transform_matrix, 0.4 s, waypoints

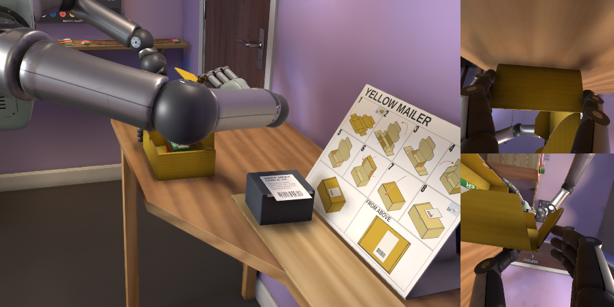R 539 24 1030, -26 96 -8, -24 1 97, 44, tips 0 -32 145, 23 30 147, 0 30 147, -23 30 147. L 466 205 865, 0 -77 -64, 100 0 0, 126, tips 0 84 140, 23 -74 146, 0 -78 144, -23 -80 143. Base. Camera 159 -1180 1386, 31 87 -38, 95 -32 5
right matrix: -0.933 -0.244 -0.265 0.539 -0.276 0.013 0.961 0.024 -0.231 0.970 -0.079 1.030; gripper: 0.044; thumb: 0.000 -0.032 0.145; index: 0.023 0.030 0.147; middle: 0.000 0.030 0.147; ring: -0.023 0.030 0.147
left matrix: -0.002 1.000 0.005 0.466 0.642 0.005 -0.766 0.205 -0.766 0.002 -0.642 0.865; gripper: 0.126; thumb: 0.000 0.084 0.140; index: 0.023 -0.074 0.146; middle: 0.000 -0.078 0.144; ring: -0.023 -0.080 0.143
base: 0.000 0.000 0.000

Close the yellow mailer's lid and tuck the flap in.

right matrix: -0.820 -0.512 -0.257 0.511 -0.313 0.025 0.949 0.025 -0.480 0.859 -0.181 1.030; gripper: 0.045; index: 0.023 0.031 0.147; middle: 0.000 0.031 0.147; ring: -0.023 0.031 0.147
left matrix: 0.002 1.000 0.007 0.466 0.641 0.004 -0.767 0.205 -0.767 0.006 -0.641 0.865; thumb: 0.000 0.076 0.143; index: 0.023 -0.070 0.147; middle: 0.000 -0.073 0.146; ring: -0.023 -0.077 0.145
